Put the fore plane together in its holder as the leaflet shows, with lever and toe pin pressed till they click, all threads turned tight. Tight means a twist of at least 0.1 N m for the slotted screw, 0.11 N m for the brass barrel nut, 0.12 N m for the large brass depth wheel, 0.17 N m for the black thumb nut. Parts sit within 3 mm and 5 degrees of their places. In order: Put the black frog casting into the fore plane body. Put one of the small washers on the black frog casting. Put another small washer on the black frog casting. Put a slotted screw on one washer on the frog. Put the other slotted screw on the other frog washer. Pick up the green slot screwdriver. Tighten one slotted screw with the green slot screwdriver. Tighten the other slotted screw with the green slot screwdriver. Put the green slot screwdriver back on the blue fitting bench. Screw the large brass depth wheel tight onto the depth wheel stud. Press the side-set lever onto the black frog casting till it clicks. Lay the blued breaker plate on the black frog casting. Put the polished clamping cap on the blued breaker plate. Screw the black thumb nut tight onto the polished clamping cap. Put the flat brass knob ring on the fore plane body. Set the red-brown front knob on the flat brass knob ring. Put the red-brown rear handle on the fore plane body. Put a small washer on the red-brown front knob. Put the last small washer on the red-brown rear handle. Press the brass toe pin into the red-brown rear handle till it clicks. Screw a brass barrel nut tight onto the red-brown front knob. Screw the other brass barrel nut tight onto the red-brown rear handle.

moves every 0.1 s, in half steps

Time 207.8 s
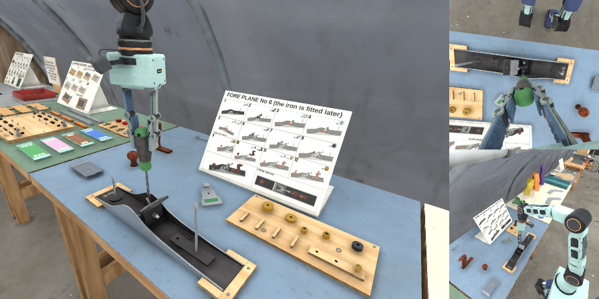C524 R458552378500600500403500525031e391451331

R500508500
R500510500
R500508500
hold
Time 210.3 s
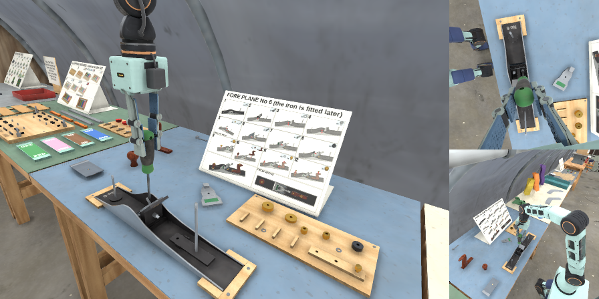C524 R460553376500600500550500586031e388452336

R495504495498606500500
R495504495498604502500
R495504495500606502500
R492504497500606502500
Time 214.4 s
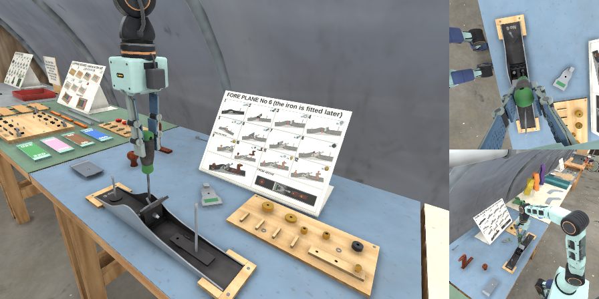C524 R460554376500600501559500581031e388451336

R495504495498604502500
R493504495498606502500
R493504495500606502500
R492504497500606502500
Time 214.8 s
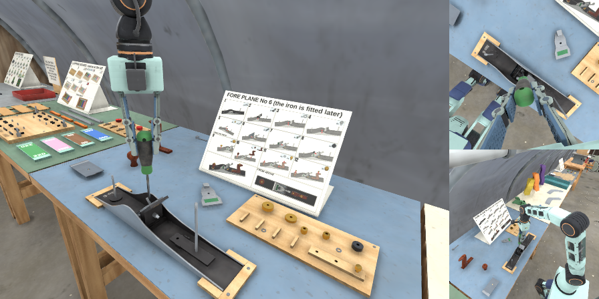C524 R459554374500600500599500515031e385451338

R492504499500600502500e486504518
R496498502500558502500
R498492502500510500500
R504490502500450500500
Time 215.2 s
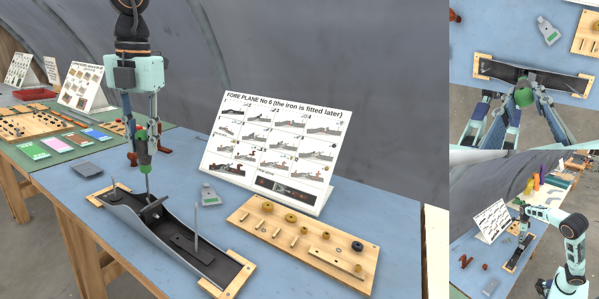C524 R458553375500600500599500488031e383452340

R506492501502406500500
R508498503502388500500
R505500505502384498500
R505500507500384498500
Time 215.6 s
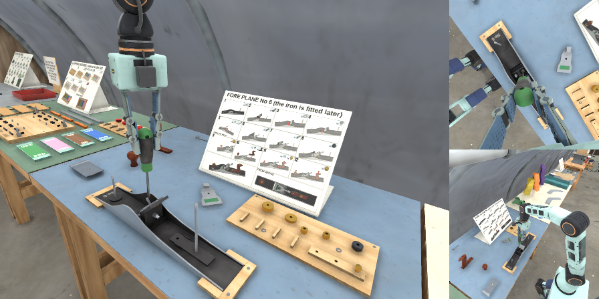C524 R459552375500600500581500558031e386451337

R503498508500384498500
R501500508500384500500
R499500508502382500500
R497500506502386500500
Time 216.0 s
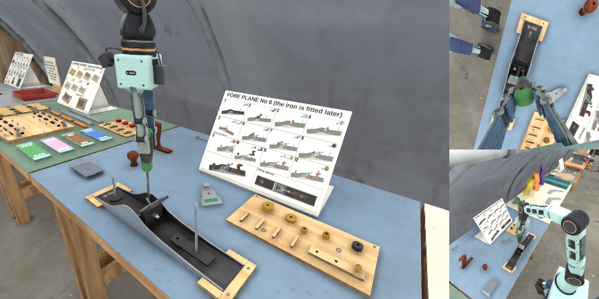C524 R460552377500600500506500600031e389451335

R497498506500384498500
R495500505500384498500
R493502505500382500500
R492500503500384500500
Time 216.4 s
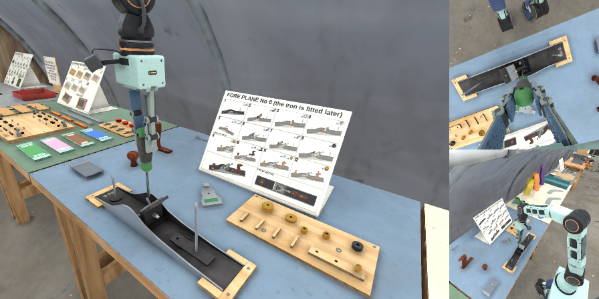C524 R459552378500600500419500559031e390451333

R492500501502392500500
R496500502502430500500
R500502500500472500500
R500506500
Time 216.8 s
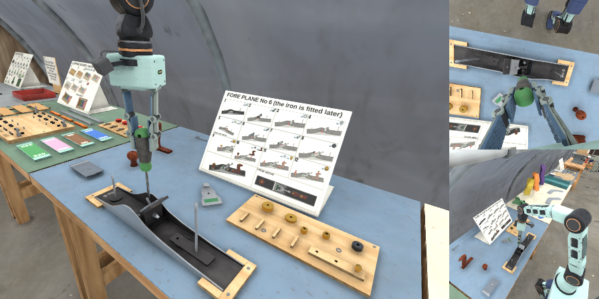C524 R458553378500600500402500520031e391451331

R498510500
R500508500
R500504500
hold
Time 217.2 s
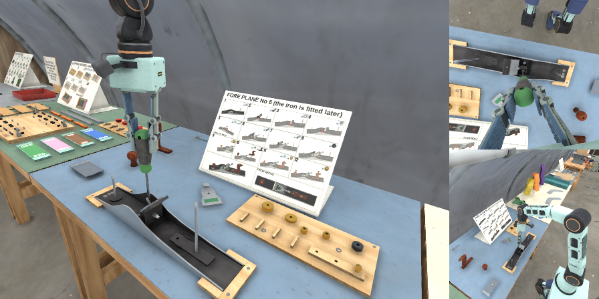C524 R458554378500600500402500520031e391451331

hold
R502504500500544500500
R506504499500588500500
R508504499498604500500
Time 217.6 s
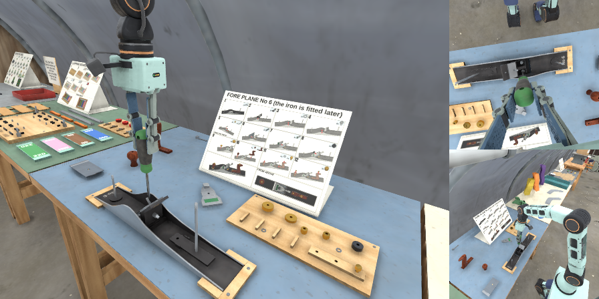C524 R458554378500600500413500550031e391451332

R506504497498604500500
R507504495500606500500
R505504493500604500500e490502515
R503504494498604500500
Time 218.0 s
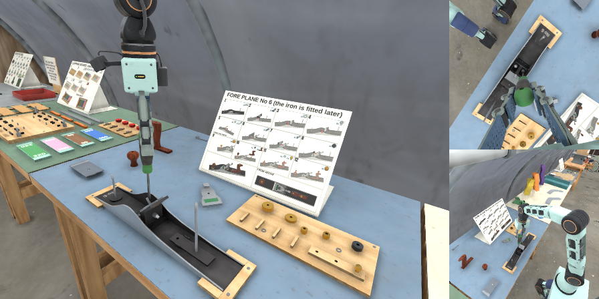C524 R460554377500600500484499599031e390451335

R501504494498604500500
R501504492498604502500
R499504492500606502500
R497504494498606502500
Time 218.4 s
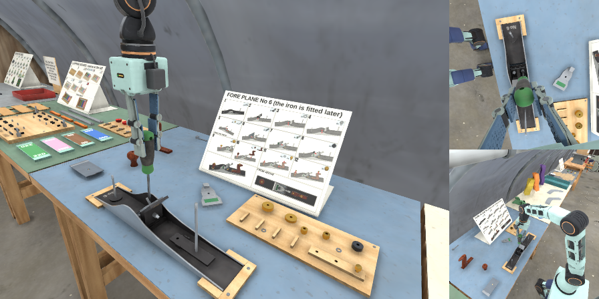C524 R460554376500600500551500586031e388452337

R495504495498606502500
R495504495498606502500
R493504495500604502500
R492506497500606502500
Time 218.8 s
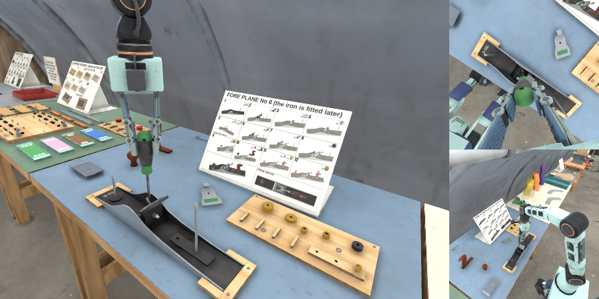C524 R459554374500600500599500515031e385452339

R492504499500598502500
R496498502500558502500
R500492502500508500500
R504490502500452500500
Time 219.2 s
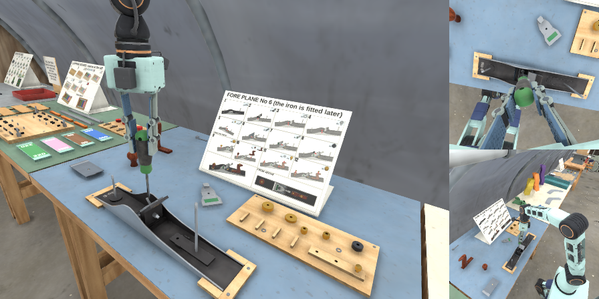C524 R458553375500600500599500483031e383452340

R506492501502406500500
R506498503502386500500
R505500505502386500500
R505498507500386498500
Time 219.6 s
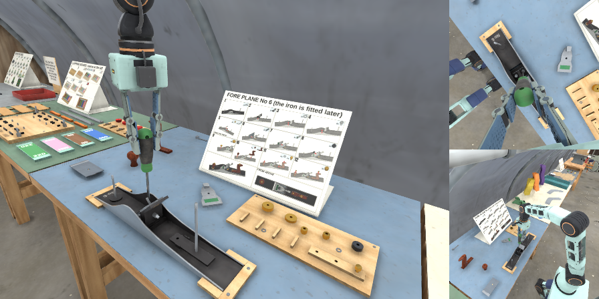C524 R460552375500600500575500566031e386451337

R503498508500382498500
R501500508500382498500
R499500508502384500500
R497500506502386500500
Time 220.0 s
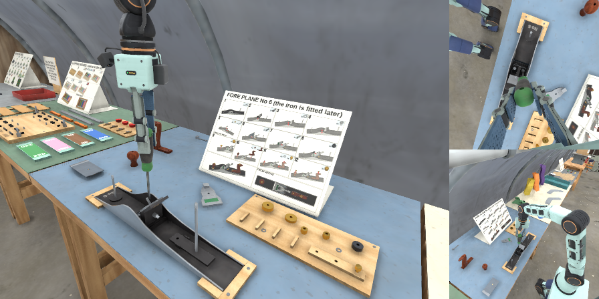C524 R460552377500600500505500600031e389451335

R497500506500386500500
R495500505500382498500
R493500505500384500500
R492500503500386500500
